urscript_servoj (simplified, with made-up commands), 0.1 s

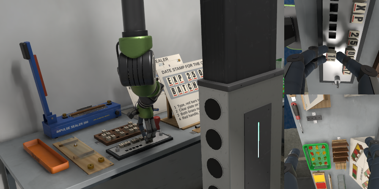R joints 42 64 22 -28 -115 -47, 528 -683 362, 0 0 -100, 100 0 0, 126, tips 0 -75 146, 12 74 147, -12 74 147. L joints -42 -15 86 -36 -44 -121, 342 48 39, 0 0 -100, 100 -4 0, 15, tips 0 16 145, 12 -16 146, -12 -16 146. Torso joints 841. Base. Camera -760 778 605, 80 -53 -28, -57 -82 -9
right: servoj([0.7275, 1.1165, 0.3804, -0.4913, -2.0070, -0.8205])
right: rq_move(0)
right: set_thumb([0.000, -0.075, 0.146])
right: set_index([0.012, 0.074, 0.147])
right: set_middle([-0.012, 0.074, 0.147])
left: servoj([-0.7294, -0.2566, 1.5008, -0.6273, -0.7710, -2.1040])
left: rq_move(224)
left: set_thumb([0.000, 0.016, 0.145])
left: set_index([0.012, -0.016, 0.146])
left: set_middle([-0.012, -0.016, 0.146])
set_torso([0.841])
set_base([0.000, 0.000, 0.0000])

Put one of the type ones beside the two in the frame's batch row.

right: servoj([0.7275, 1.1158, 0.3822, -0.4915, -2.0078, -0.8211])
left: servoj([-0.7257, -0.2489, 1.4612, -0.6400, -0.7328, -2.0877])
left: rq_move(254)
left: set_thumb([0.000, 0.014, 0.144])
left: set_index([0.012, -0.013, 0.145])
left: set_middle([-0.012, -0.015, 0.146])
set_base([0.000, 0.000, 0.0001])
